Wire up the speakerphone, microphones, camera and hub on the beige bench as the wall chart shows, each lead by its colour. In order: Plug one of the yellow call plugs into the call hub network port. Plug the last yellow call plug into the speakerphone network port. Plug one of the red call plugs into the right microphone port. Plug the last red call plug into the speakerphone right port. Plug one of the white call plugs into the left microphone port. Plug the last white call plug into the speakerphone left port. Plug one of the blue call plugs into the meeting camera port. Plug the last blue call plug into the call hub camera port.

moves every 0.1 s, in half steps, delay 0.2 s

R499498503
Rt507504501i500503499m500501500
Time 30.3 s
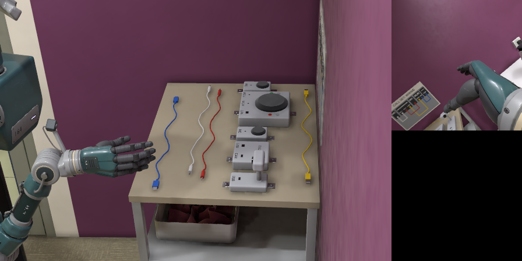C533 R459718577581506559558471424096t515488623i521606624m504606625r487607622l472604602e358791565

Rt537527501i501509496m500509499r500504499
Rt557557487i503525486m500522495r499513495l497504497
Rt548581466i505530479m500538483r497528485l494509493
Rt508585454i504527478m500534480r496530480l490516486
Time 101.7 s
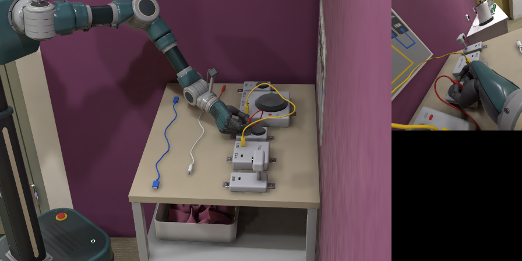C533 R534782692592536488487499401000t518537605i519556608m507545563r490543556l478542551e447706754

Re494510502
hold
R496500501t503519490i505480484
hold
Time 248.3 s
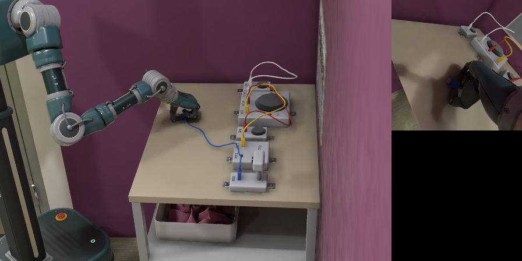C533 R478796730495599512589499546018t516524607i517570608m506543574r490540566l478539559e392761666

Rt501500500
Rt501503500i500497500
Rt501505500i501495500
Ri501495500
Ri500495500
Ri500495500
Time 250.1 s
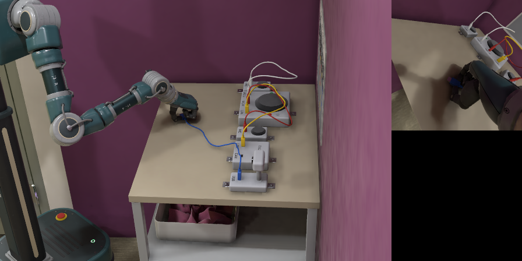C533 R478796730495599512589499546005t518532606i518560608m506544568r490540560l479539555e392761666

hold
R498502501508500504500m500500497r500501497l500501498
R498504501516500509500
R497506499521500512500e496502501
R497506499524500513500t499504498m500501499r499501499l500501499
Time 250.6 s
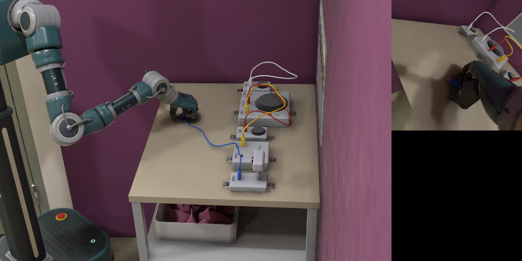C533 R478796730493599515589499546005t518532606i518560608m506544564r490541557l479540552e392761665

R498506501525500512500
R498506501524500513500
R498506501518500509500m500501499r500502499
R498506501511500507500
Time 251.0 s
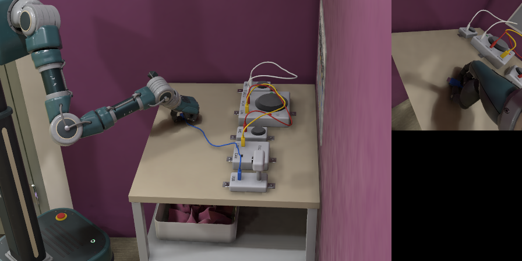C533 R478796730486595529589499546006t518532606i518560608m506544563r490542556l478541551e391761665

R496506501506500504500
hold
hold
R501490496497498497500t499506497i502491496m500499501r500500501
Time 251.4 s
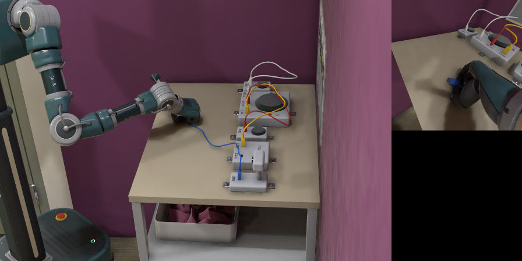C533 R478796730482591538589499546006t518532606i518560608m506545562r490543556l478541551e391761665

R504472488492494490500t500513493i503485491m500499502r500499502l501500501
R514458474485490480500t501520488i504479486r500499501
R522454461480484473500i503479485m500501500
R530456447476480468500t502521488i503478485r500501499l500500499
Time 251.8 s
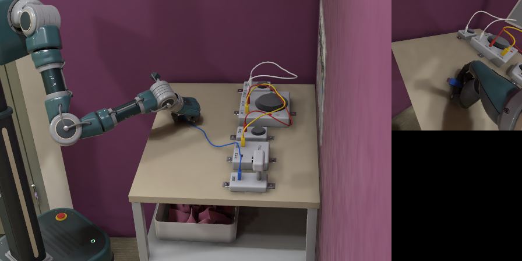C533 R479793728485593534588496548005t518532606i520560608m506544564r490543557l478541552e392759663

R536458439475478464500m500500499
R538464432472480463500
R537468430472480461500
R539470429472478461500
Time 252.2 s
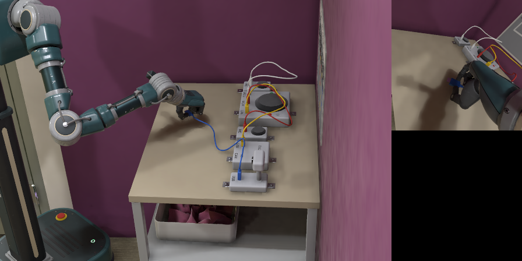C533 R487785716504598517578486561005t518532607i518560608m506545563r490543556l478541551e394752655

R541472429472478463500
R540476427472480463500
R540478427472480461500
R540480427472478461500e495484485
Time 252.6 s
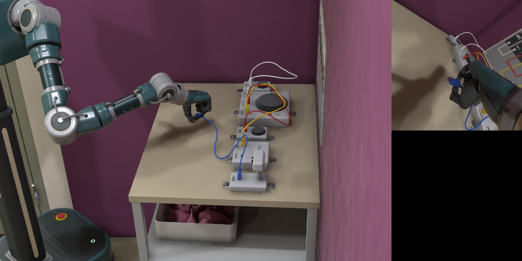C533 R495779702526596502565480574005t519532607i518559608m506545563r490543556l478541551e394747650

R542480426472478463500
R543484428472478463500
R543486428470480462500
R541488429470480462500
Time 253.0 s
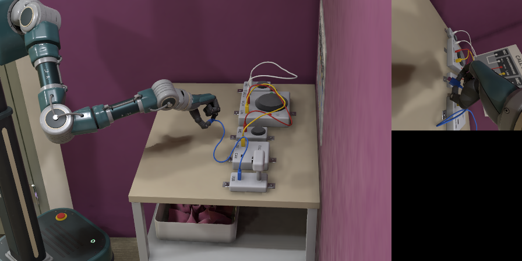C533 R505775687552585491547480586005t519532607i518559608m506545563r490543556l478541551e392743646

R542490431472478463500
R542496432472478463500
R544502436471478464500
R537508449474482467500
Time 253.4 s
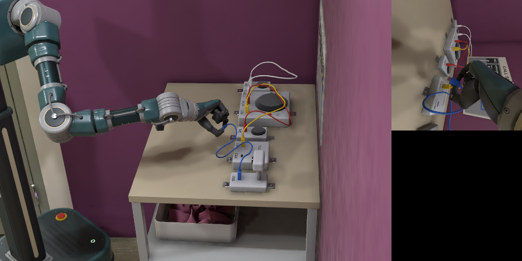C533 R515772671574566486529488595005t519532607i518559608m506545563r490543556l478541551e393743646

R532508464478486474500
R524514477485490482500
R517514488490494491500
R509510495496498495500
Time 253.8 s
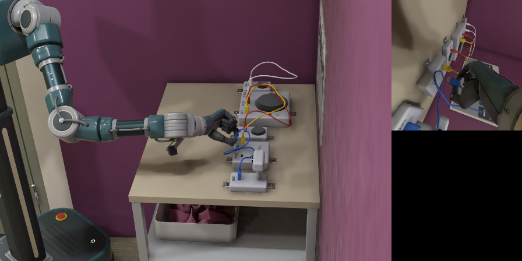C533 R525772660590542487514501599005t519532607i518559608m506545563r490543556l478541551e400749653

hold
hold
hold
hold
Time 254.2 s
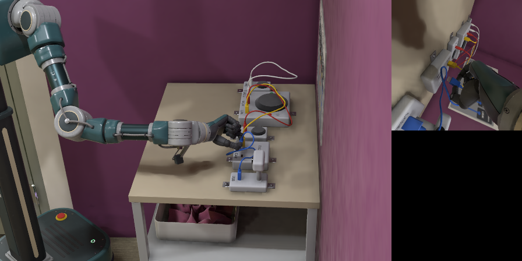C533 R527774658591539488512502599005t519532607i518559608m506545563r490543556l478541551e401750655

Rt501522486i505478485
hold
hold
R502510499494492502500
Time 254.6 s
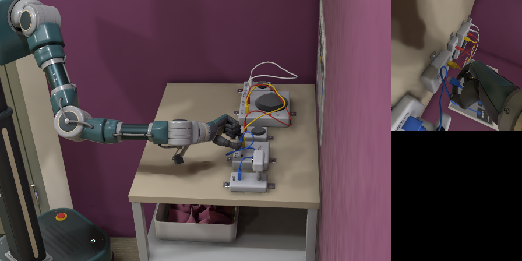C533 R527774658591539488512503599005t519532606i518560609m506545563r490543556l478541551e401749655

R506522498492488503500
R506524500494490502500
R503520501
R499512503
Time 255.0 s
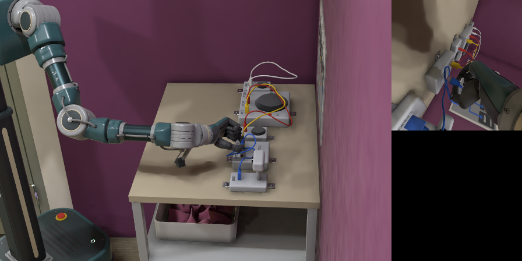C533 R528778658591539492507506600005t519533607i518560609m506545563r490543556l478541551e405749656

R496510501
R498508501
R498506501
R496506501
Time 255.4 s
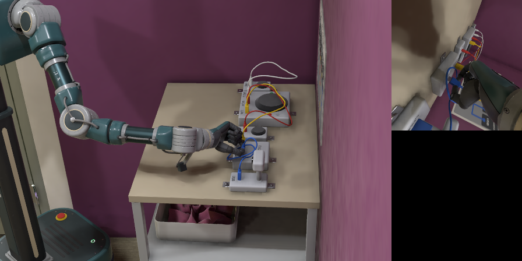C533 R528780658592539492506506600004t519533606i518560609m506545563r490543556l478541551e405749657

R492506503
R491506503
R490508501
R490508501
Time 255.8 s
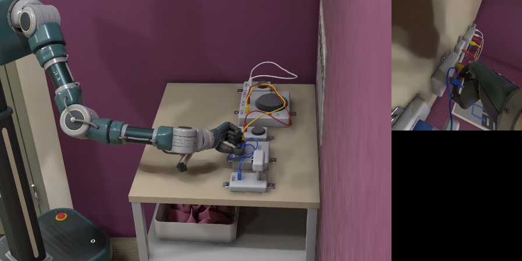C533 R528780658592539492506506600004t518534605i518560609m506545563r490543556l478541551e405750657

R490508501
R490508501501500502500
hold
R494508500
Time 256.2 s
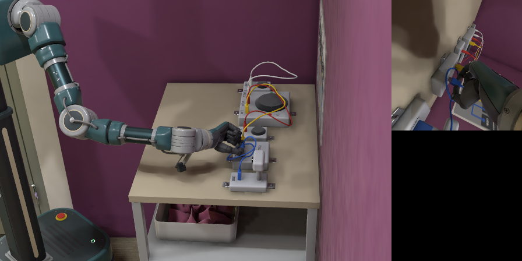C533 R528780658592539492506506600003t517534605i518560609m506545563r490543556l478541551e405750657

hold
hold
R494496500
R494484500
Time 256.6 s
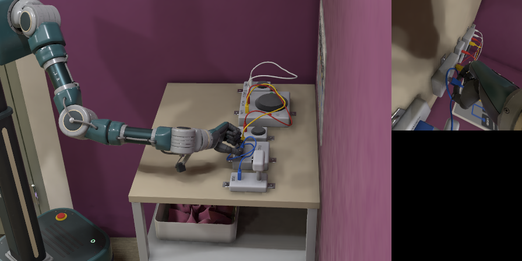C533 R527780658592539492506506600003t517534605i518560609m506545563r490543556l478541551e405750657

R496474499494496500500
R501468502491492499500
R503474501493492498500
R502482499
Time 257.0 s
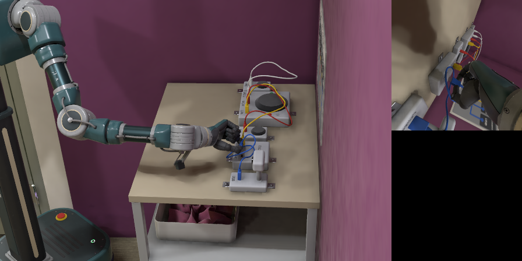C533 R527776658592540493504509600003t517534605i518560609m506545563r490543556l478541551e404748655

R500492500498500501500
hold
hold
R502504499506500500500
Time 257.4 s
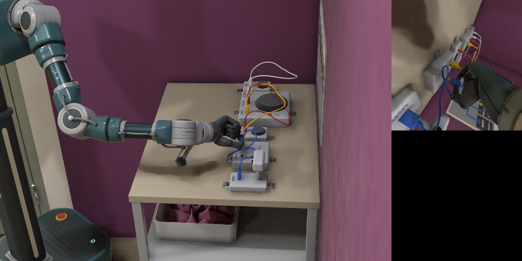C533 R528774658592539494502511599003t517534605i518560609m506545563r490543556l478541551e405747654

R504512499513500500500
R506516498515498499500
R503516501514498497500
R501512502508500499500
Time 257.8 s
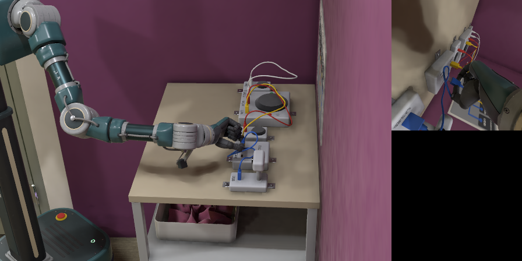C533 R529776657592540497502504600003t517534605i518560609m506545563r490543556l478541551e407748656

R497512503
R498510501
R498510501
R498506501
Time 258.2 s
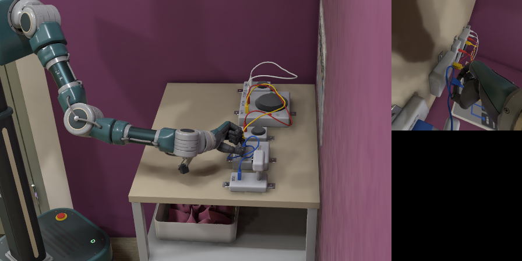C533 R529779657592539498502500600003t517534605i518560609m506545563r490543556l478541551e409749658

R496506501
R494504502
R492504501
R490504501
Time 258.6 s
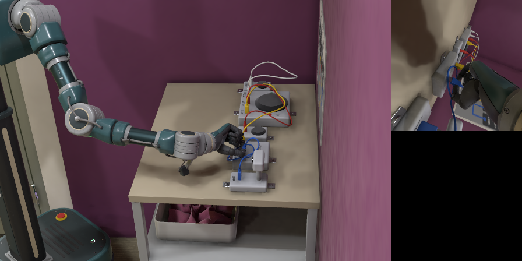C533 R529780657592539498502500600003t517534605i518560609m506545563r490543556l478541551e409749659

R488506502502500499500
R487506500
R487508500
hold
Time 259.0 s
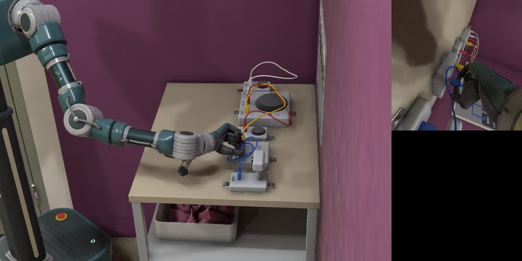C533 R528780658592538499502499600003t516534605i518560609m506545563r490543556l478541551e408750659

hold
hold
R492494501e499492490
R494478502
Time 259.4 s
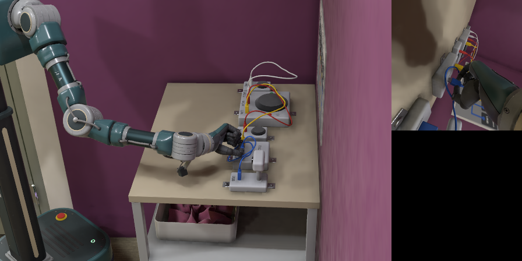C533 R528780658592538499502499600003t516534605i518560609m506545563r490543556l478541551e408750659

R499466503503500501500
R505466502504502501500
R508474504
R508484504
